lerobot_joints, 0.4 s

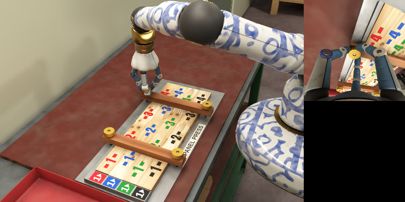R joints -41 63 -69 95 64 70 148, 559 -13 71, 0 0 -100, -98 21 0, 25, tips 0 -20 145, 19 1 144, -12 18 145. Torso joints 563. Base. Camera 89 854 722, 38 -72 -58, -90 -44 -3
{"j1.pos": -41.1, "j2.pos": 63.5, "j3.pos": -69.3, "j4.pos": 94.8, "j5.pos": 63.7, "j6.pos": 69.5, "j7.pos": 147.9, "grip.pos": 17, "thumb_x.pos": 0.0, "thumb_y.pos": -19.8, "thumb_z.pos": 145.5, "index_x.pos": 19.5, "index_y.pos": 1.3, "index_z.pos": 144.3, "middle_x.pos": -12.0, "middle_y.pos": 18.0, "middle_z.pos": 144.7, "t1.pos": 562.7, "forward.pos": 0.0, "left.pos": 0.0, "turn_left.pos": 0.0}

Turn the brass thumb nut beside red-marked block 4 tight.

{"j1.pos": -41.2, "j2.pos": 63.4, "j3.pos": -69.4, "j4.pos": 94.9, "j5.pos": 63.6, "j6.pos": 69.6, "j7.pos": 148.4, "grip.pos": 19, "thumb_x.pos": 0.0, "thumb_y.pos": -21.5, "thumb_z.pos": 145.5, "index_x.pos": 21.0, "index_y.pos": 1.7, "index_z.pos": 144.5, "middle_x.pos": -13.1, "middle_y.pos": 18.7, "middle_z.pos": 144.6, "t1.pos": 562.8, "forward.pos": 0.0, "left.pos": 0.0, "turn_left.pos": 0.0}
